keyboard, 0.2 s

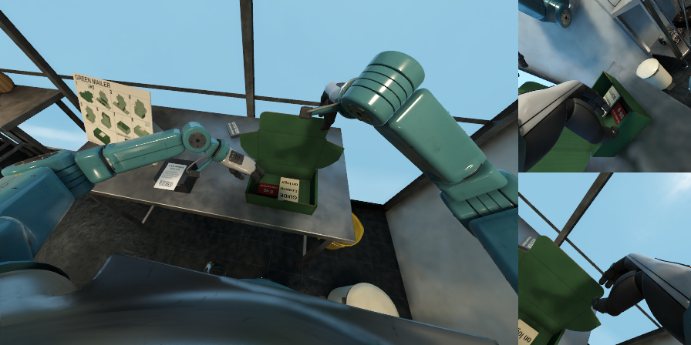R 168 276 377, 5 96 28, 15 -28 95, 30, tips 16 26 123, 21 69 124, 4 73 125. L -35 481 336, 14 97 18, -97 10 22, 34, tips 15 -23 124, 21 -71 125, 4 -73 125. Base. Head 11 53. Camera 596, 0 80 60, 100 0 0

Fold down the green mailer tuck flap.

R> a22 r6 w17 i1 e2 z2 thumb 1 -1 0 index 0 1 0 middle 0 -1 1 L> z3
